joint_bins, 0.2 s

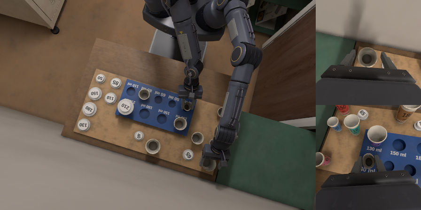R joints -50 62 -18 82 -47 21 64, 571 147 81, 60 15 -79, 26 -96 1, 37. L joints 7 65 -1 36 -24 36 7, 813 321 101, 64 8 -77, 13 -99 0, 77. Torso joints 528. Base. Camera 761 45 1119, -15 -4 -99, -29 96 0

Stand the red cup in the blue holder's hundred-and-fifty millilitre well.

129 130 127 129 128 124 130 82 130 131 127 133 127 120 130 171 128 128 128 128
